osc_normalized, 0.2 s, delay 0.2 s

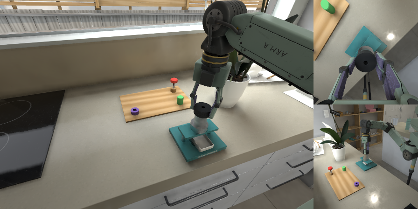R 641 -15 159, -1 0 -100, -27 -96 0, 52. Base. Head 16 37. Camera 240 24 455, 77 22 -61, 27 -96 0

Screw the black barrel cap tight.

[0.000, 0.000, 0.000, -0.003, -0.005, -0.654, 0.29, 0.000, 0.000, 0.000, 0.000, 0.000]
